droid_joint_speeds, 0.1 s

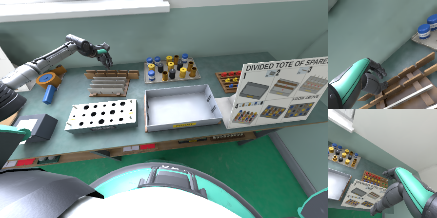R joints 10 124 32 102 117 -79 28, 417 -310 527, 0 0 -100, 100 0 0, 96, tips 15 -12 123, 21 106 124, 4 106 125, -13 107 122, -28 104 102. L joints 65 56 -63 67 62 -47 21, 639 437 89, 3 1 -100, -99 -13 -4, 13, tips 15 -33 125, 24 -61 126, 6 -61 125, -10 -40 67, -21 -39 59. Torso joints 281. Base. Head 8 53. Camera 109 11 521, 52 9 -85, 14 -99 -1

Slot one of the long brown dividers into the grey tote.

[0.01, 0.00, 0.00, 0.00, 0.00, 0.00, 0.00, 0.00, 0.000, 0.000, 0.000, 0.000, 0.000, 0.000, 0.000, 0.000, 0.000, 0.000, 0.000, 0.000, 0.000, 0.000, 0.000, -0.07, -0.11, -0.03, -0.13, -0.10, 0.11, 0.02, 0.86, 0.000, 0.000, 0.000, 0.000, 0.000, 0.000, 0.000, 0.000, 0.000, 0.000, 0.000, 0.000, 0.000, 0.000, 0.000, 0.000, 0.000, 0.000, 0.00, 0.00, 0.00]
